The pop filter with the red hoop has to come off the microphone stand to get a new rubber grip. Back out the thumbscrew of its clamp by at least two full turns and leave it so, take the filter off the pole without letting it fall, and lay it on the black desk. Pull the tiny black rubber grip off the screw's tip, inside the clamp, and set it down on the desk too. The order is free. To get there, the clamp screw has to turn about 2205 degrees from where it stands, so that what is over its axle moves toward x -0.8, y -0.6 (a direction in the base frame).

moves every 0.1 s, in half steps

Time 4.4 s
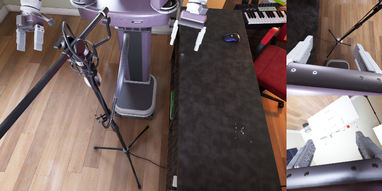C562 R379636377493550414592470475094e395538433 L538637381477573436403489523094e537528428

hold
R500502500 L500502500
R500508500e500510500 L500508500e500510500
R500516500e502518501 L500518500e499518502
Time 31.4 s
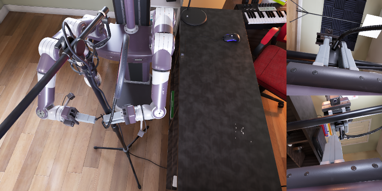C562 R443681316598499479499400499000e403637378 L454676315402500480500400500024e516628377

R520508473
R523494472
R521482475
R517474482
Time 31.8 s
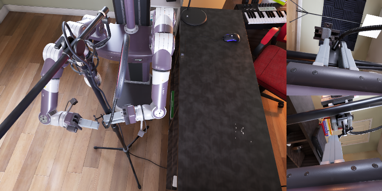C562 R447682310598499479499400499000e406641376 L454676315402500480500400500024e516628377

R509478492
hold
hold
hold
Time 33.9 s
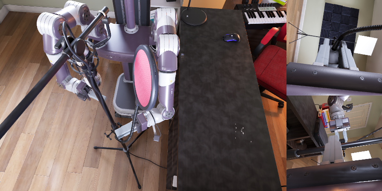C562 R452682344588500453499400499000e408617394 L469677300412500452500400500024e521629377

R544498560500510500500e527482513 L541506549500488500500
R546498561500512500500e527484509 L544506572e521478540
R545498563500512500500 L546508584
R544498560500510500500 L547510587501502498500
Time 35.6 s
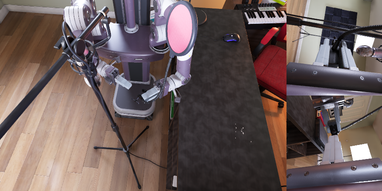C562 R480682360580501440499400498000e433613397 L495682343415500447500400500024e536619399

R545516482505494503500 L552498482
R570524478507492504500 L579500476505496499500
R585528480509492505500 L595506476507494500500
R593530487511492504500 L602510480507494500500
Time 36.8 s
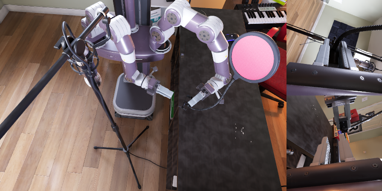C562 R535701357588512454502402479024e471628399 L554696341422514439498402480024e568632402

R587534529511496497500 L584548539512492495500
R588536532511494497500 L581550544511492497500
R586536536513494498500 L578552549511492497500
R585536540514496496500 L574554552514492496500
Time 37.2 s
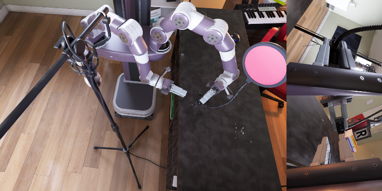C562 R555710363590514458501404470024e483637404 L573708351425521437498404471024e579641408

R582536545514496496500 L569556556514492496500
R579536548512496495500 L564556560513492498500
R573536549512496495500 L560554560513492498500
R562530545511496497500 L550548554511492497500
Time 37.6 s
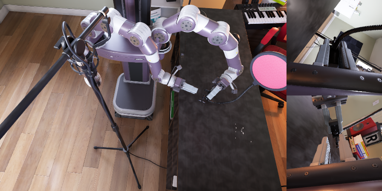C562 R572718373591515462499408462024e492647411 L587720363429528435499408461024e587650415

R546524536510496499500 L535536543508494498500
R523512520 L517518523504496498500
R505504507 L503504506
hold
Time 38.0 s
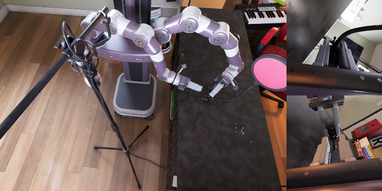C562 R579721377592516464499409458024e495651414 L592726369432531434499409458024e589654419

hold
hold
hold
R497498501
R496498500
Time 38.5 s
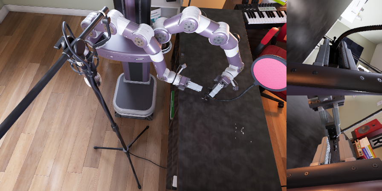C562 R579721377592516464499409458024e495651414 L592726369432531434499409458024e589654419

hold
L497496501
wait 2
R513502498502500501500 L497498501
R528508495501500503500
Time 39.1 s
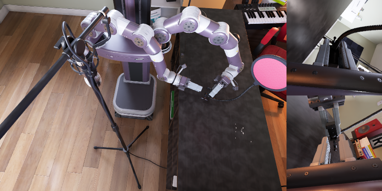C562 R580722377592516464499410457024e495652414 L592725369432531434499409458024e589654419

R535508492501500503500
R533506491
R526504492
R519502495
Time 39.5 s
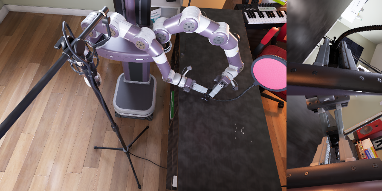C562 R587724375592518464501410457024e497657414 L592726369432531434499409458024e589654419

R516500496
R513502494
R506498497
R500498500
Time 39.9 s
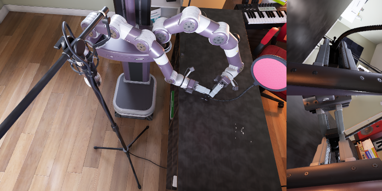C562 R590724374592518464500410457024e498660414 L592726369432531434499409458024e589654419

hold
hold
R497498501500500500493
R499498502
hold
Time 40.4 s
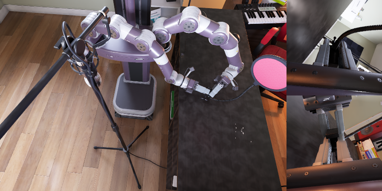C562 R590725374592518464501410457017e498660414 L592726369432531434499409458024e589654419

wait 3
R497498501
R497500498
R496500495
R496500495
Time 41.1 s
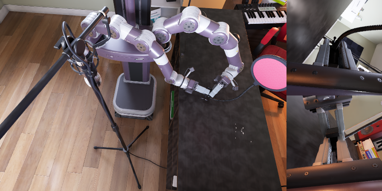C562 R590725373592518464501410457017e498660413 L592726369432531434499409458024e589654419

hold
R497500498
hold
hold
R496498500502502501483
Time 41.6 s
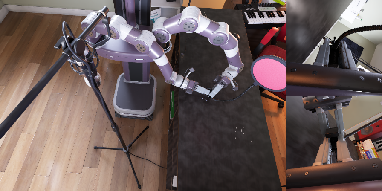C562 R590725373592518464501410457017e498661413 L592726368432531434499409458024e589654419

hold
R497498501499500502500
hold
hold
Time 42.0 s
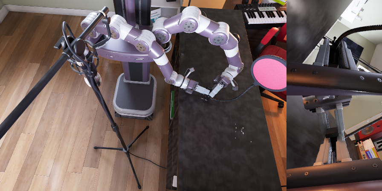C562 R590725373592518464501410457015e498660413 L592726368432531434499409458024e589654419

R497500498
R497498501
R500496504
R500494507
R501494510
R502494513
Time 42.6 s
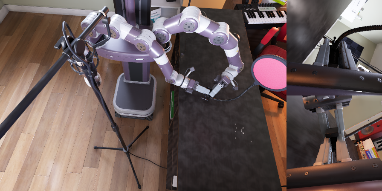C562 R590725374591519464501410457015e498660414 L592725369431531434499409458024e589654419

R504492514
R504492514
hold
hold
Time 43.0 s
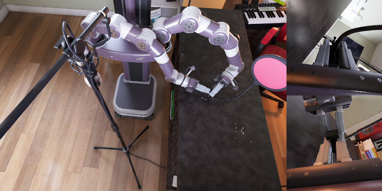C562 R591724375591519463501410457015e498659415 L592725369431531435499409458024e589654419

R496498502
R492498502
R483496506
R472492512 L499498497
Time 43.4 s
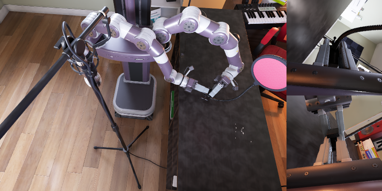C562 R589724375591519464501410457015e498658414 L592725369431531434499409458024e589654419

R466490515 L508502491501496491500
R466490515 L518506480502492480500
R476494505503502502500 L529508473502490473500
R488498493507506504500 L539508469502486469500
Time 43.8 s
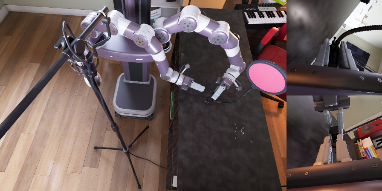C562 R583723377591520463502411455015e496653415 L597728364441542431488411456024e588652418

R495502485510508506500 L543508469503484467500
R497500482514510508500 L545506470504484465500
R493500480516510509500 L548500472504486465500
R491500479517512510500 L549498475503486467500
